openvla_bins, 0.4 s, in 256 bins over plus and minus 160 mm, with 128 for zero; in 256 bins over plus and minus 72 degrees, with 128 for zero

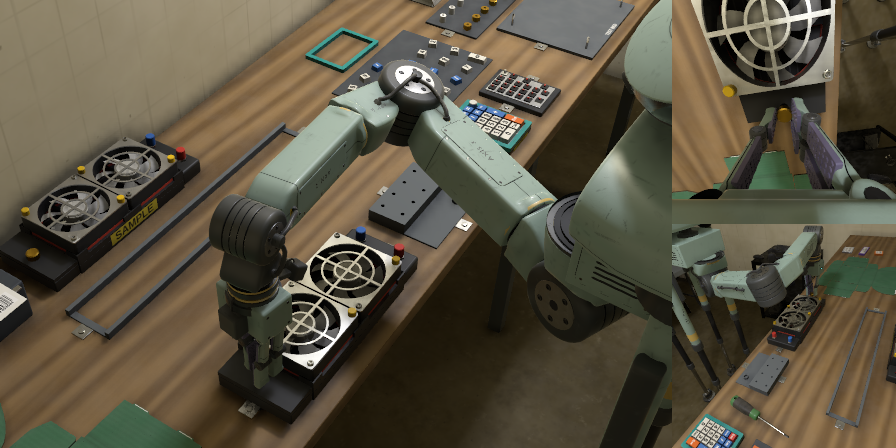R -102 185 1196, 0 73 68, 74 46 -49, 18. Base. Camera 1025, 1 -73 -68

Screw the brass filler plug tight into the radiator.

128 136 135 128 128 128 20 128 128 128
